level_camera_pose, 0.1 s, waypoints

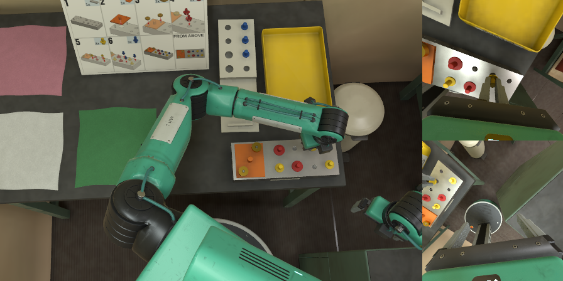R 413 1127 91, 0 100 0, 82 0 -57, 110. L 308 1288 329, 0 100 -1, 97 0 24, 12. Base. Camera 2221, 0 97 26, 100 0 0
R603782273500600500582500443110 L577822332500600499597500524012 B500500500

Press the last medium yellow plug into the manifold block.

L577823332500600499597500524000 B500499500
